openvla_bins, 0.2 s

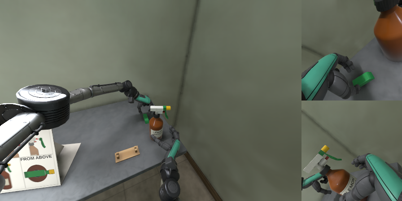R 58 156 507, -47 -45 76, 88 -28 38, 92, tips 15 -6 124, 21 100 125, 4 101 125, -12 101 122, -28 101 104. L -35 74 688, 0 81 59, -96 16 -21, 42, tips 15 -18 124, 24 -75 125, 7 -75 125, -10 -40 66, -21 -39 60. Base. Camera 1396, 0 -81 -58

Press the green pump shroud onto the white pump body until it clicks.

123 124 136 128 128 128 244 128 128 128 128 128 128 128 128 128 128 128 128 128 128 128 128 136 133 128 128 128 111 128 128 128 128 128 128 128 128 128 128 128 128 128 128 128 128 128 128
